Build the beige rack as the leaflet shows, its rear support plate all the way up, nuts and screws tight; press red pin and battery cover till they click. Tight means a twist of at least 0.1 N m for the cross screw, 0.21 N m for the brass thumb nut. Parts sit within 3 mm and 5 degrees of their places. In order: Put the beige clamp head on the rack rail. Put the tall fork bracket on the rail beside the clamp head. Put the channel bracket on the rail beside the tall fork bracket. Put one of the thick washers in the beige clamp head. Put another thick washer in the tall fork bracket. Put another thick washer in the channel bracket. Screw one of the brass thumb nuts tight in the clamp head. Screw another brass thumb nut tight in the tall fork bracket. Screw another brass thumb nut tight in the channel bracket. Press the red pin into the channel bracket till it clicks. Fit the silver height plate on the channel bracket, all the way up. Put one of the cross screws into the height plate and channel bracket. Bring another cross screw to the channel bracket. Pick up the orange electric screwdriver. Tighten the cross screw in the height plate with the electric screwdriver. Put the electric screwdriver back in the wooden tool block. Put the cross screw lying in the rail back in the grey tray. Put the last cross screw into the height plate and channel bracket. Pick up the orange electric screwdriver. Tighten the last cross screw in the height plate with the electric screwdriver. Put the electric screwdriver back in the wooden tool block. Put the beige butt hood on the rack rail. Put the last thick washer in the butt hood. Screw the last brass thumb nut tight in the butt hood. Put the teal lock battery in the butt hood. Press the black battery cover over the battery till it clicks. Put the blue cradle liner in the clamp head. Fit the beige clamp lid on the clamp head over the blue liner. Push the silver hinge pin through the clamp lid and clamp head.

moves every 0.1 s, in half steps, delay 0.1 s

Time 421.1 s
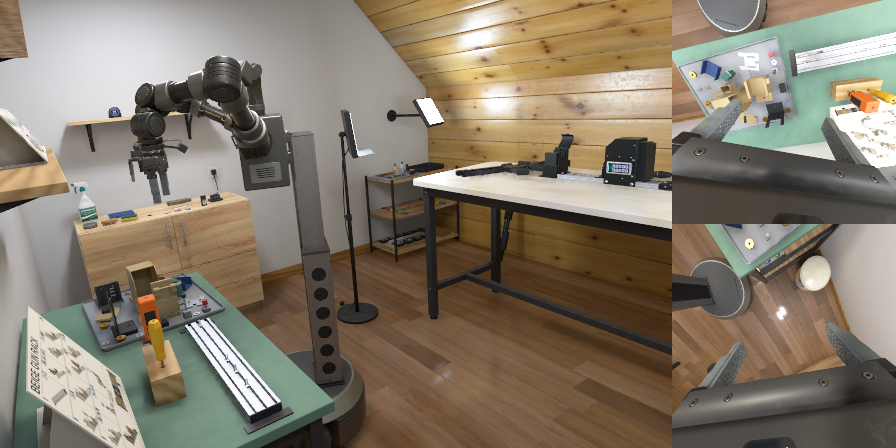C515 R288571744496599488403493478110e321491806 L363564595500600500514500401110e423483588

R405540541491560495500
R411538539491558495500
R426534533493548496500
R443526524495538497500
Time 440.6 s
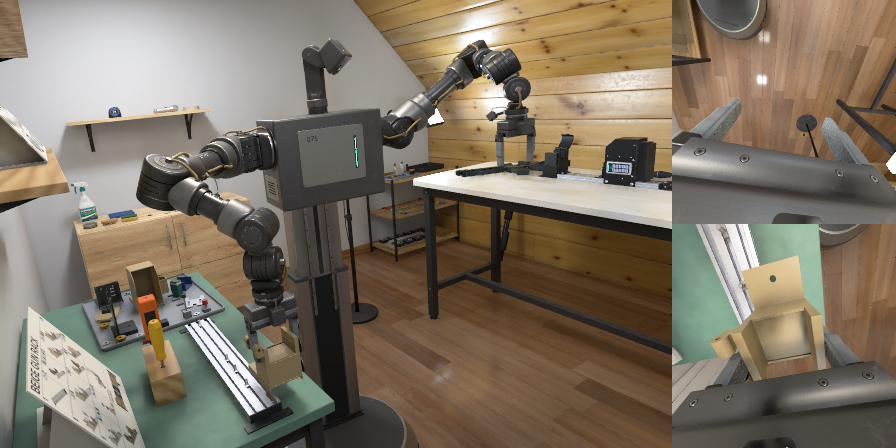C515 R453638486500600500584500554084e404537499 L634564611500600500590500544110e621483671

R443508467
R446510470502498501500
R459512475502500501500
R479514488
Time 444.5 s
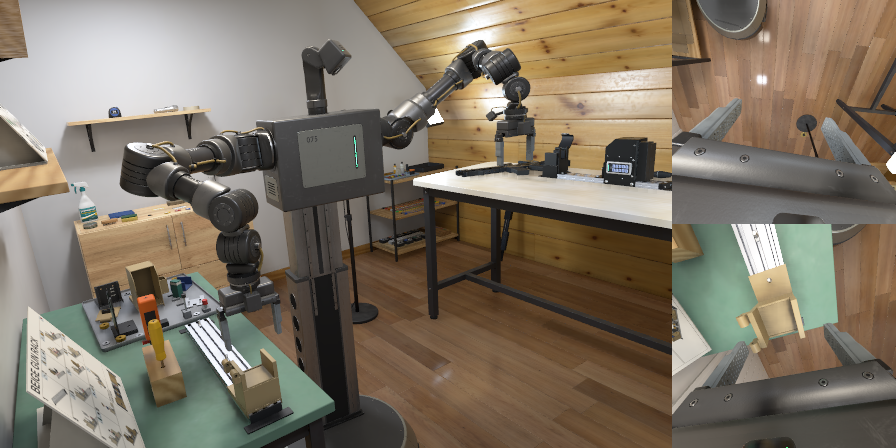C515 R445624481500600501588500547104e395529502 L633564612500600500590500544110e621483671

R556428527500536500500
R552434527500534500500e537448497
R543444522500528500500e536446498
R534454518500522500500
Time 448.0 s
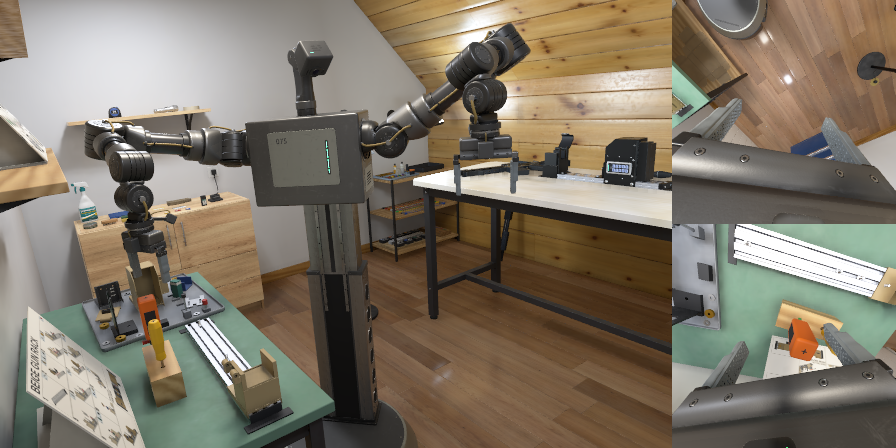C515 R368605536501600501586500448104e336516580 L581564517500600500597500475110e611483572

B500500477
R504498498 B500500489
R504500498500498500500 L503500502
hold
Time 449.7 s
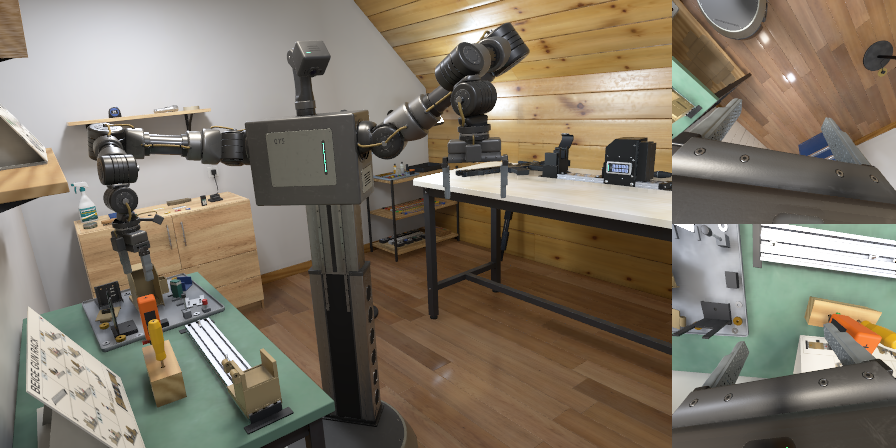C515 R352608551501600501578500437104e326519602 L574564512500600500595500469110e607483563

R412536571499518502500e471526586
R414538569500518500500e476524586
R414540569500518500500
R414542569500518500500
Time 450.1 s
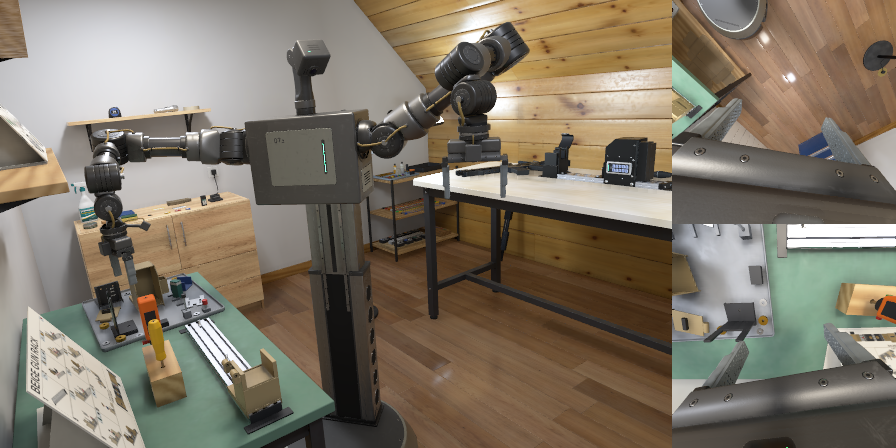C515 R335615565501600501570500428104e320524619 L574564512500600500595500469110e607483563

R414544569499518502500
R418546565499518502500
R427544559499516502500
R441536546499514502500
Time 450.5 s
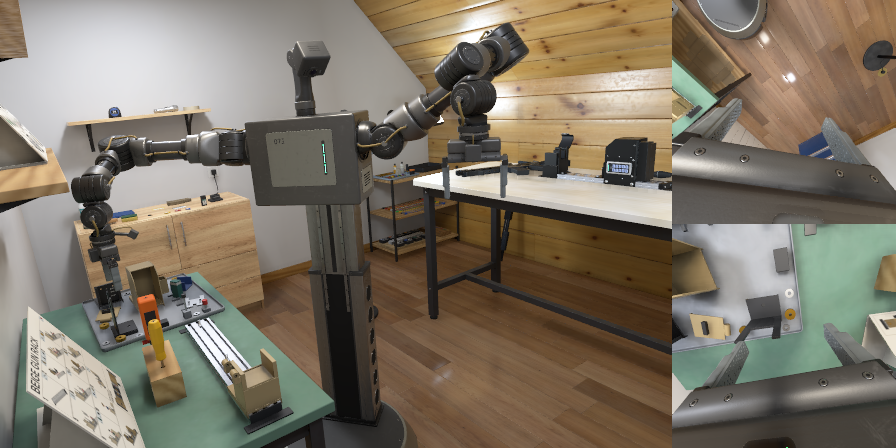C515 R319624578501600500561500421104e318531634 L574564512500600500595500469110e607483563

R457528532
R475514518502504501500
R490506508502502501500
hold
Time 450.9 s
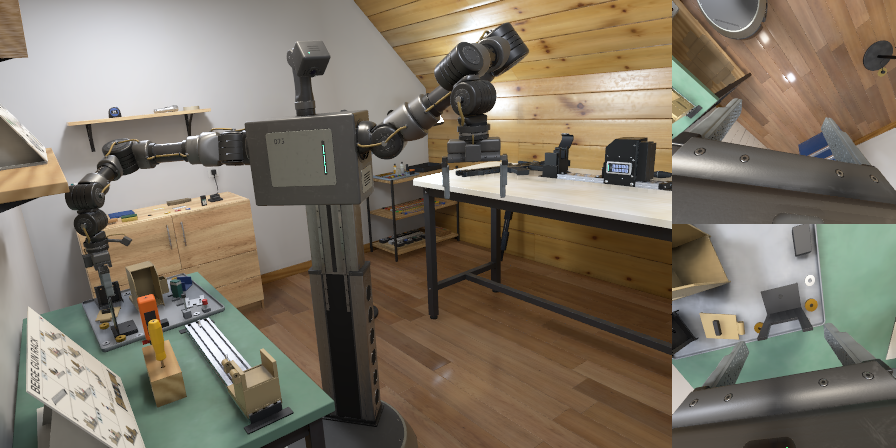C515 R309630586500600500555500417104e317534639 L574564512500600500595500469110e607483563

hold
hold
R499514497
R500530496
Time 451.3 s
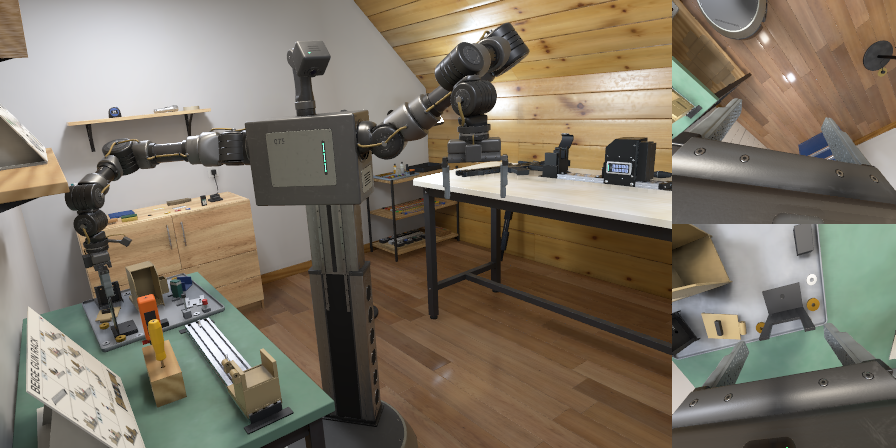C515 R309630586500600500555500416104e317534639 L574564512500600500595500469110e607483563

R499550495
R499562495498500499500
R500564496
R500556500
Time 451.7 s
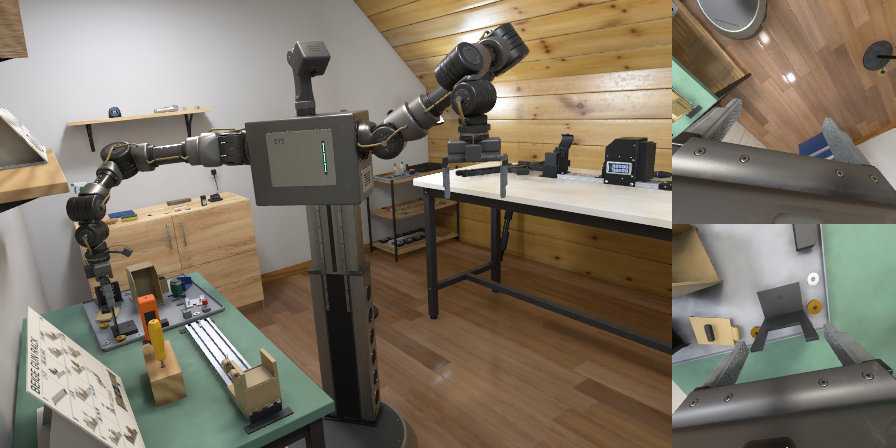C515 R309638585500600500555500417104e317536635 L574564512500600500595500469110e607483563

R500542500499500502500
R499530502e502518497
R502516501e501518503
Re500512504
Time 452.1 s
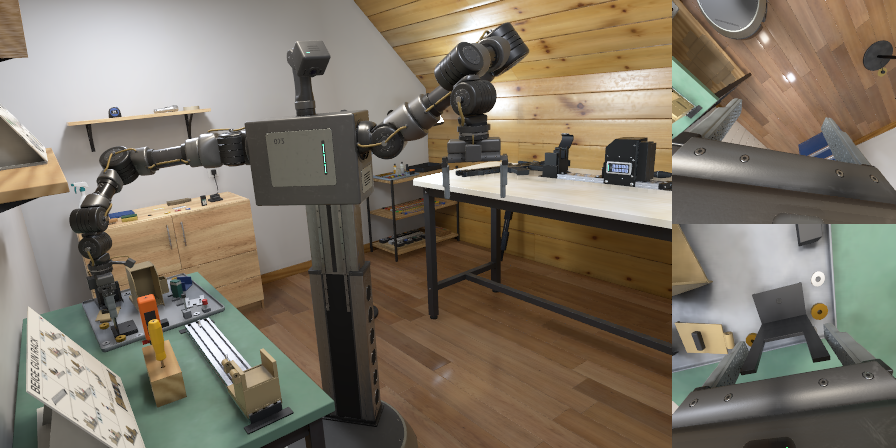C515 R309648585500600500555500416104e318540632 L574564512500600500595500469110e607483563

hold
hold
hold
R500500500500500500467
hold
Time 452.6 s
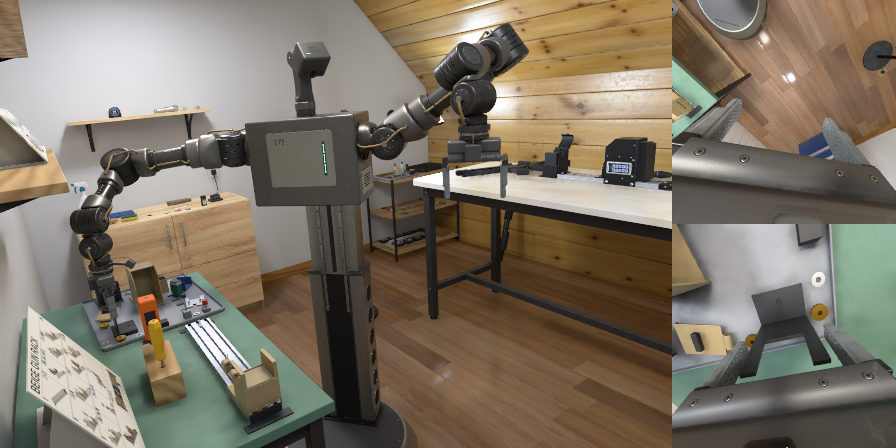C515 R309648585500600500555500416104e318541633 L574564512500600500595500469110e607483563

hold
hold
hold
hold
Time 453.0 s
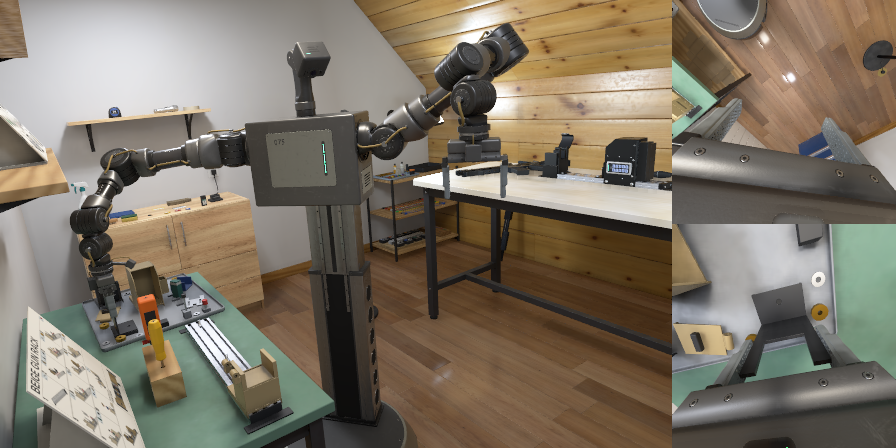C515 R309648585500600500555500416084e318541633 L574564512500600500595500469110e607483563

R500490500
R500472500
R505444499
R516418496500496500500
R541412490500490500500
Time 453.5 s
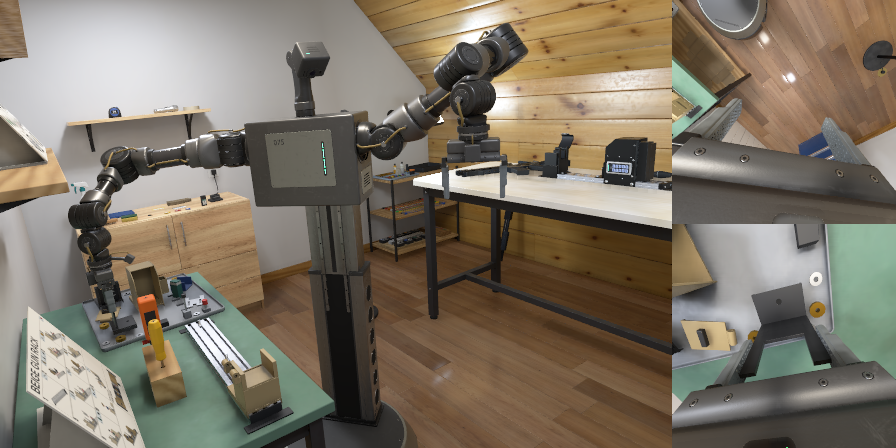C515 R310642585500600500555500416084e317540635 L574564512500600500595500469110e607483563

R572426481500480500500e498474503
R601450472500472500500e500480481
R615470465500466500500e502484459
R617484461501466498500e503490441
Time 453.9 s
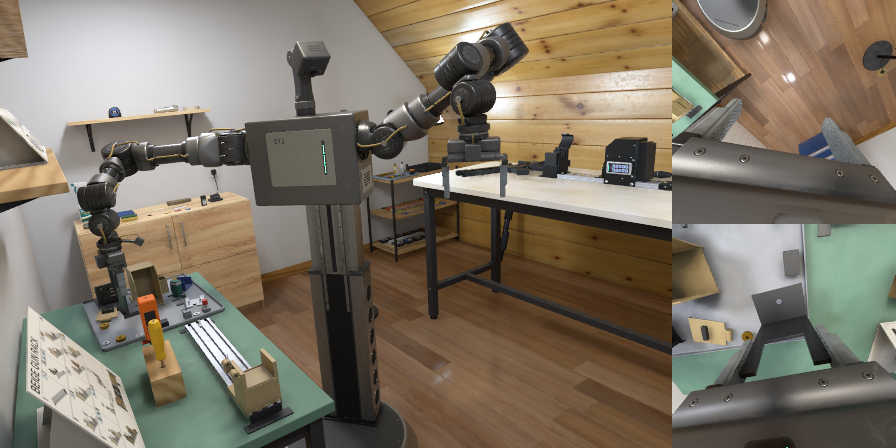C515 R324629581499600500566500425084e317535636 L574564512500600500595500469110e607483563

R617488458501466498500e504492428
R613488456501466498500e511492416
R615488453501464498500e517494403
R613488449500464500500e525490393
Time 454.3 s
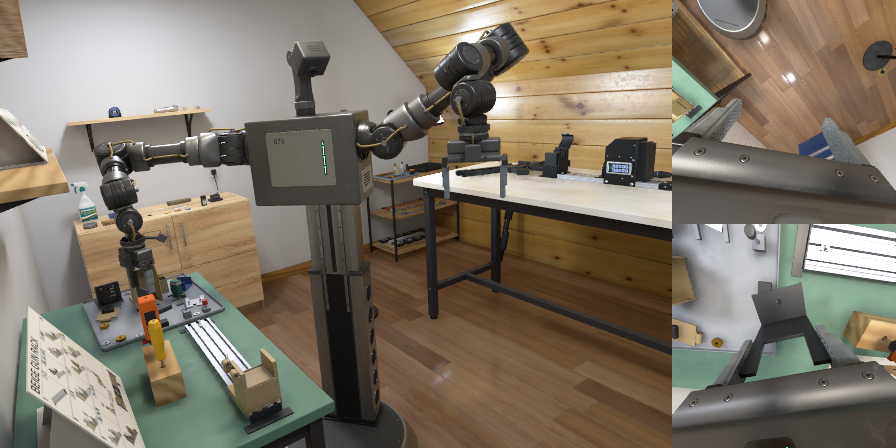C515 R346628573499600500581500442084e319534623 L574564512500600500595500469110e607483563

R613486445498464499500e535490388
R610488443500464500500e543488383
R606486438501464498500e551494386
R602486436501464498500e559492388
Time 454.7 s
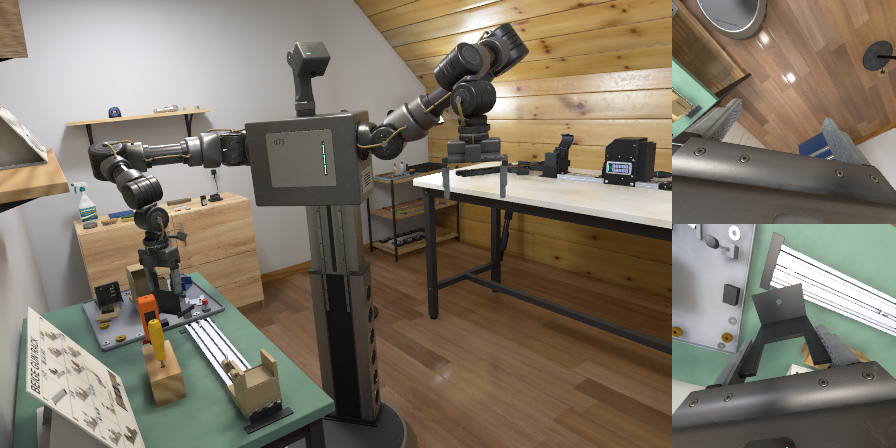C515 R364626564499600499592500460084e325532602 L574564512500600500595500469110e607483563

R602488433501464498500e565494392
R599492429500464500500e573494395
R597498425498464499500e581500402
R593506423498466499500e583500410
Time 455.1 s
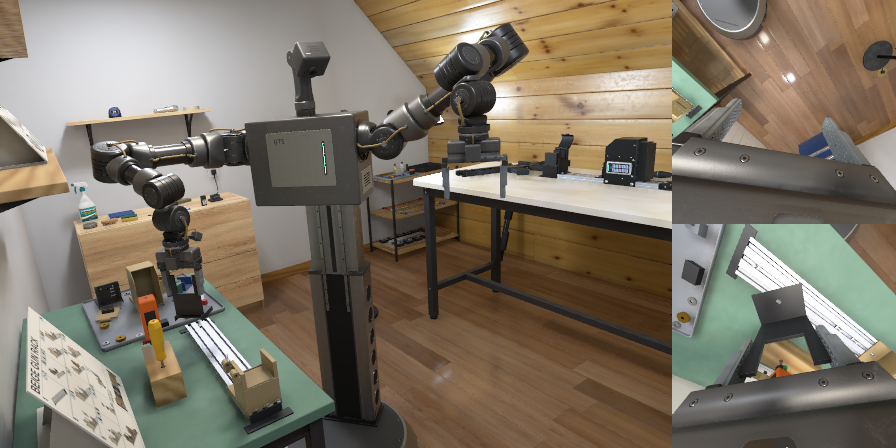C515 R386624549500600500599500486084e337531580 L574564512500600500595500469110e607483563

R590510421498466499500
R586512416500464500500
R584512415500464500500
R583512410500466500500
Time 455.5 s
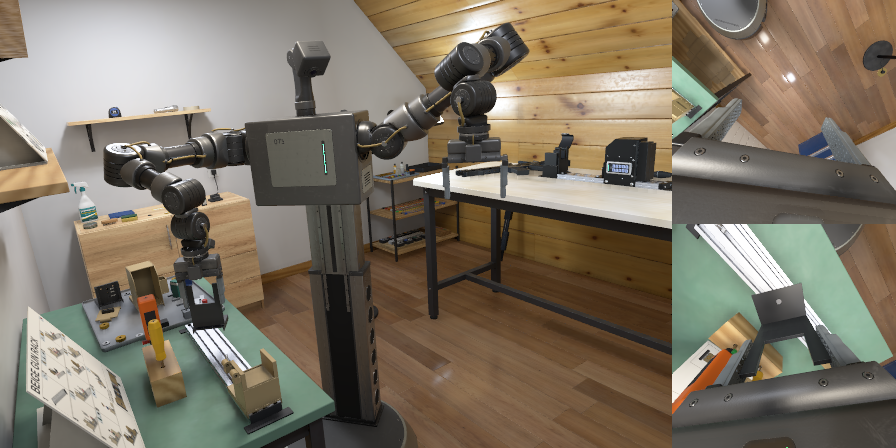C515 R401626535500600500600500507084e354532564 L574564512500600500595500469110e607483563

R579512408500466500500e605504440
R575512407498466499500e605504447 Le501502498
R572514405497466501500e609504452
R566516407497468501500
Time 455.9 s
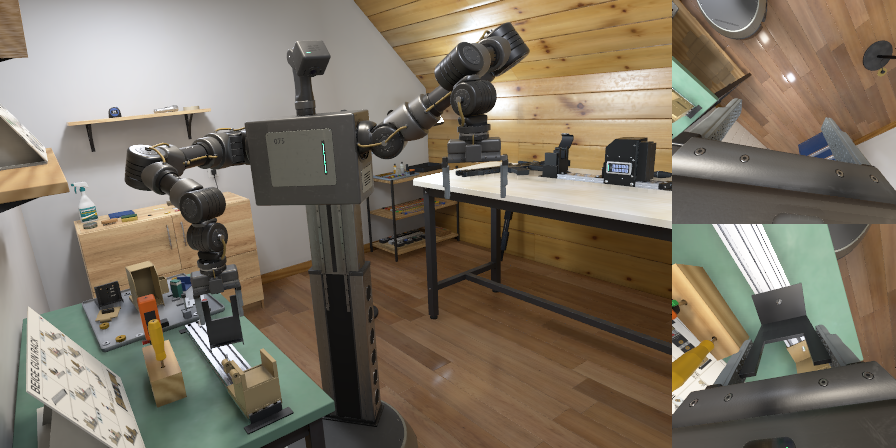C515 R418630515501600500595499533084e374534552 L574564512500600500595500469110e607483563

R561518408499470502500
R548518421500474500500
R538514437498480499500
R522508457497488501500
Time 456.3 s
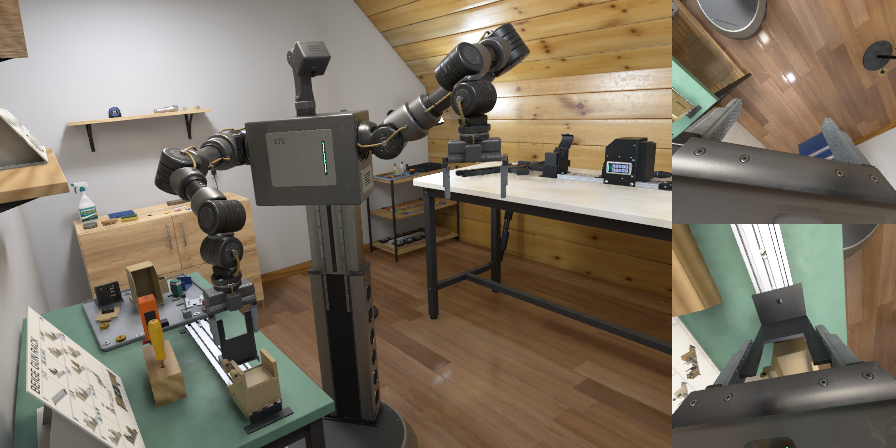C515 R430634499501600501586499550084e396538545 L575564511500600500595500469110e607483563

R510502480499494502500
hold
hold
hold
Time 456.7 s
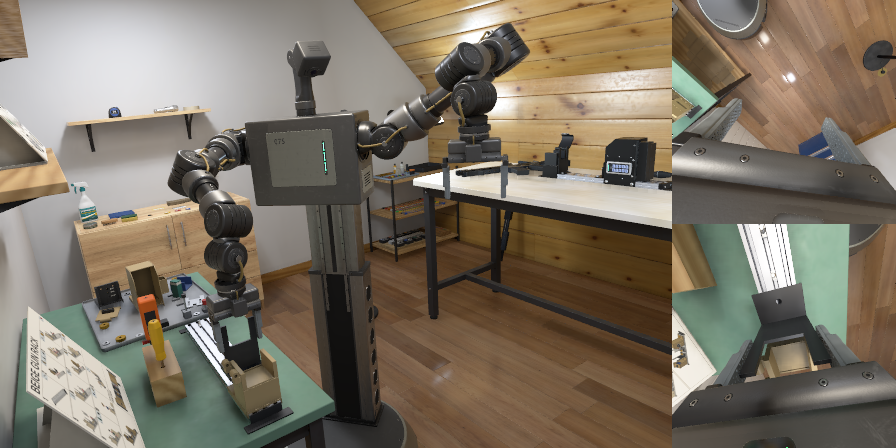C515 R432635495500600500584500554084e405540544 L574564512500600500595500469110e607483563

hold
hold
R493502512
R484508523
R476514535
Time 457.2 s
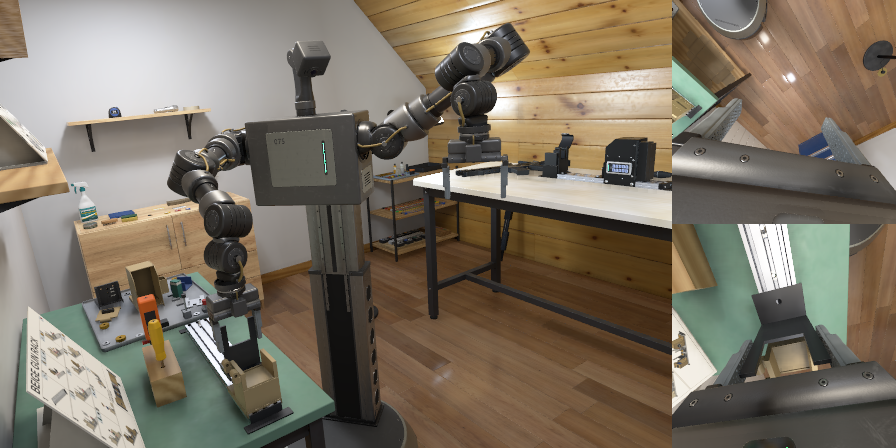C515 R432635495500600500584500554084e404540544 L575564511500600500595500469110e607483563

R474516538
R478520533
R485520524
R493518512
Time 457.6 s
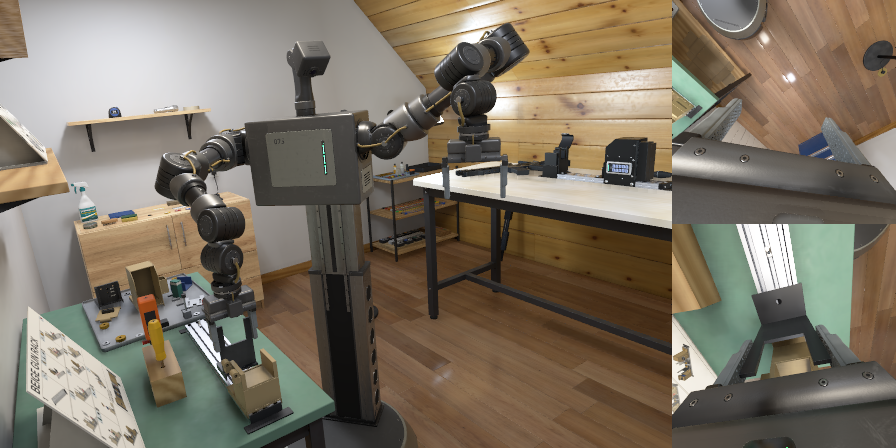C515 R427639501500600500584500554084e395541545 L574564512500600500595500469110e607483563

R497514505
R499508502
hold
hold
